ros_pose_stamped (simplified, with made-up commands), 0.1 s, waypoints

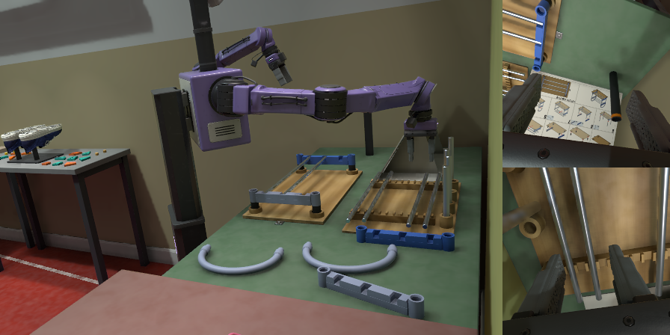R 627 -362 129, 0 0 -100, -74 67 0, 50. L 424 276 371, 32 -22 -92, 56 83 0, 94. Base. Camera -214 -1535 543, 23 94 -27, 96 -27 -12
right_pose: {position: {x: 0.6274, y: -0.3623, z: 0.1292}, orientation: {x: 0.404, y: -0.915, z: 0.000, w: 0.000}}
right_gripper: {position: 0.0496}
left_pose: {position: {x: 0.4239, y: 0.2762, z: 0.3715}, orientation: {x: 0.289, y: 0.937, z: -0.058, w: 0.189}}
left_gripper: {position: 0.0940}
base: {forward: 0.0000, left: 0.0000, turn_left: 0.000}

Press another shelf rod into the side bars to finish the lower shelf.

right_pose: {position: {x: 0.6244, y: -0.3656, z: 0.1252}, orientation: {x: 0.402, y: -0.916, z: -0.001, w: 0.001}}
left_pose: {position: {x: 0.4235, y: 0.2763, z: 0.3719}, orientation: {x: 0.293, y: 0.935, z: -0.059, w: 0.189}}
base: {forward: 0.0003, left: 0.0000, turn_left: 0.000}
